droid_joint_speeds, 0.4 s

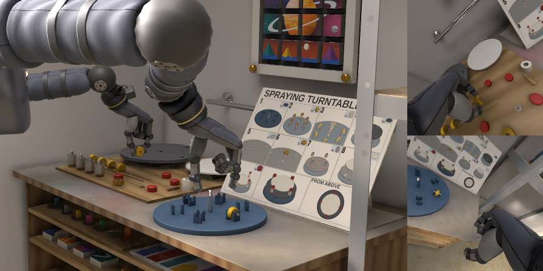R joints 94 54 -113 133 -141 67 -94, 450 -160 151, 0 0 -100, 99 14 0, 36, tips 15 12 124, 15 81 125, 6 44 74, -10 40 66, -21 39 60. L joints -15 58 9 119 34 -70 45, 443 446 95, 0 0 -100, -92 -38 0, 11, tips 15 -28 124, 15 -64 126, 7 -44 65, -10 -41 58, -21 -40 53. Torso joints 708. Base. Camera 61 -1266 461, 31 93 -18, 95 -31 1

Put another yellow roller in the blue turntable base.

[0.00, 0.00, 0.00, 0.00, 0.00, 0.00, 0.00, 0.62, 0.000, 0.000, 0.000, 0.000, 0.000, 0.000, 0.000, 0.000, 0.000, 0.000, 0.000, 0.000, 0.000, 0.000, 0.000, 0.82, -0.37, -0.86, 0.15, -0.46, -0.58, 0.29, 1.00, 0.000, 0.000, 0.000, 0.000, 0.000, 0.000, 0.000, -0.003, -0.004, -0.002, -0.002, -0.003, 0.000, -0.001, -0.003, 0.000, 0.000, 0.000, 0.000]
